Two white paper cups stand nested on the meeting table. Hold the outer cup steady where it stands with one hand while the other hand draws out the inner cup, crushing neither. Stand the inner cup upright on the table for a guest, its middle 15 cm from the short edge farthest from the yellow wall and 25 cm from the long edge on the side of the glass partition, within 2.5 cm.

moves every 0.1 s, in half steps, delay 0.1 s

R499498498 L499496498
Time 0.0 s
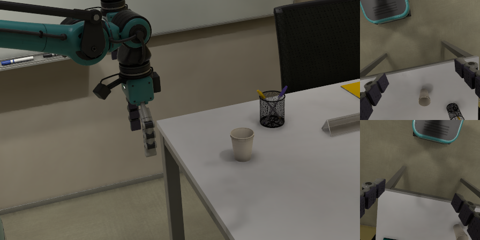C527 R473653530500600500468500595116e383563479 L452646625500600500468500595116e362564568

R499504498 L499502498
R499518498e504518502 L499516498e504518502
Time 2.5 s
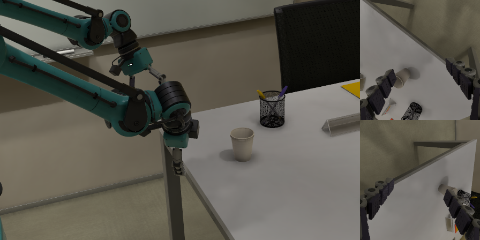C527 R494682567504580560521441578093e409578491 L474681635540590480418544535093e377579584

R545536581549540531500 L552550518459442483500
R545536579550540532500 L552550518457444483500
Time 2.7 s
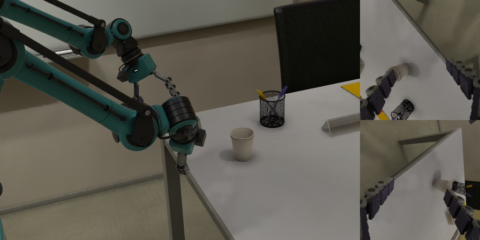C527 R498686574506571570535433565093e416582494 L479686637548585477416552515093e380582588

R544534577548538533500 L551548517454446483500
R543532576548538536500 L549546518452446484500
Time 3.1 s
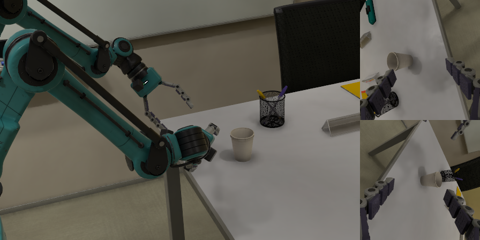C527 R506692588511551585561429535093e430591501 L488695640564573474423557472093e387588597

R539528571548536543500 L548542513448450485500
R538528569547534545500 L547542512446452486500
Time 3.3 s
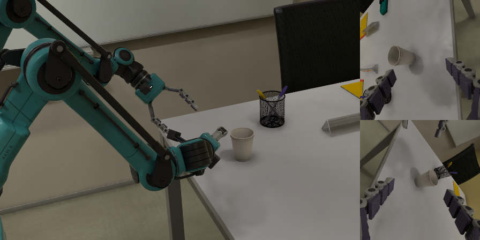C527 R510695594515540590573434518093e436598505 L492699641570566473431555452093e391592602

R537526568548534546500 L547540512443454485500
R536524563548532549500 L546538510441454485500
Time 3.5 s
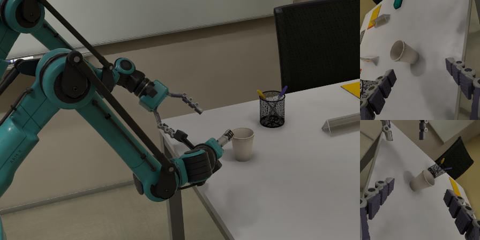C527 R513697600520530593582443501093e442605509 L496703643577558474441548435093e395597606

R533524563546530550500 L546536510441456485500
R531522557545528549500 L543534507442460487500
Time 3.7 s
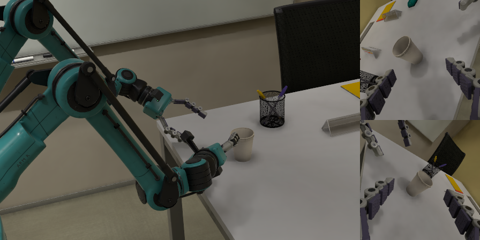C527 R517700606525520595589456486093e445612514 L500706644583550475453537420093e398602609

R529520554543524546500 L540530507445464487500
R526514543537520542500 L534524504450470488500
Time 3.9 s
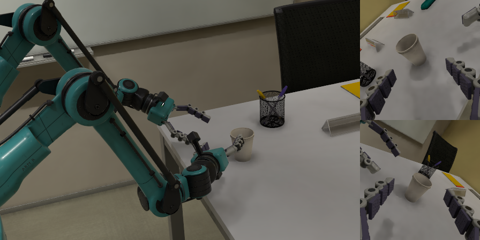C527 R519702611531511595592472473093e448619518 L504709645587543477465524410093e402608613

R521510534530516535500 L527520502459476489500
R513506523522512526500 L518512501470482493500
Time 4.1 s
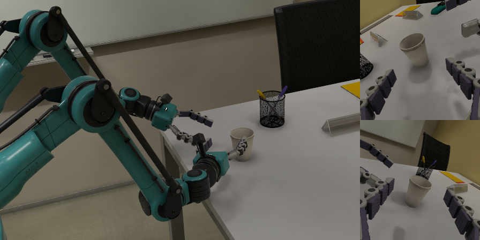C527 R522703615535505594593487466093e449625522 L507712645591536479474511404093e405613615

R507504515515510516500 L512506499481488495500
R503500508509506508500 L506502498490494497500
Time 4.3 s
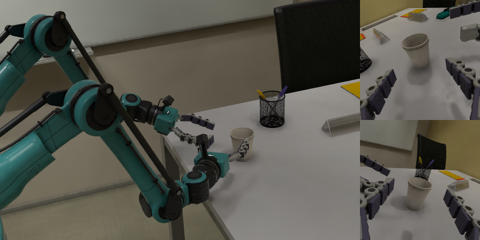C527 R523704617538502593593497462093e449628524 L509713646593533481479503402093e407617616

R501498502
hold
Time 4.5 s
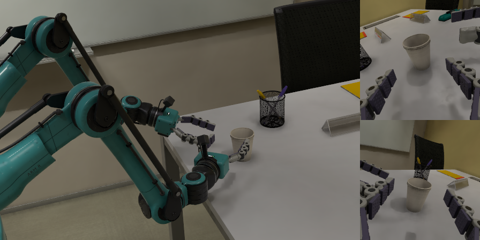C527 R523705618539501592592500461093e449629525 L509714646593531482481500402093e408618616

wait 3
R498494497 L499494498
R498492497 L498492497
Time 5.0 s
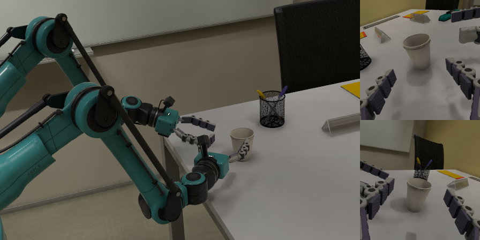C527 R523705618539500592592500461093e449629525 L509714645593531482481500402093e408618616

hold
hold
